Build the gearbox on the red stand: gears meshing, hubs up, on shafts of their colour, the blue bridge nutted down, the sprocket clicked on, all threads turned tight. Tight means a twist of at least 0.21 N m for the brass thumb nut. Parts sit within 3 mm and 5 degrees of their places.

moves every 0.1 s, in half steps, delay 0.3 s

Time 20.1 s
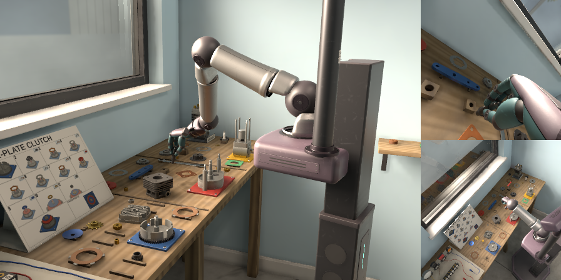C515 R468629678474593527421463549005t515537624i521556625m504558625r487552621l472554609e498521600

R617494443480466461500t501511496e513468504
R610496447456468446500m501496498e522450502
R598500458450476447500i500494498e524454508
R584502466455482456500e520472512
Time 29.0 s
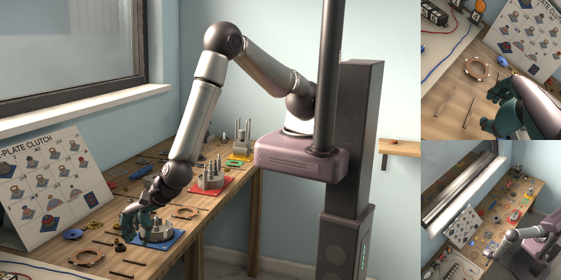C515 R452640510495600498410496542036t515522624i521572625m504572625r487573621l473575610e510509525

R485498524503444519500e434508607
R476496524507432510500e438504620
R471496526514420497500e453496622
R468498530517420485500e466494617
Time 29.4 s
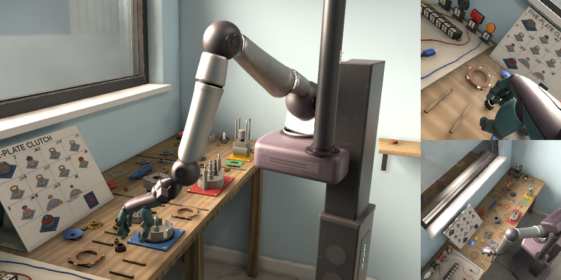C515 R449639515482598494402483511036t515522624i521572625m504572625r487573621l473575610e506509531

R470500529518432477500e474498610
R475502526515452476500
R480504522511468483500
R488506515506482490500
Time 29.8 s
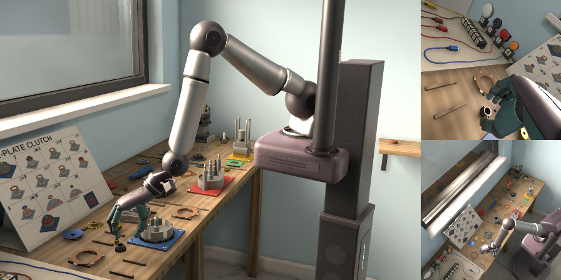C515 R444640519491600496407490466036t515522624i521572625m504572625r487573621l473575610e499508551

R493508508
R497506504
hold
hold
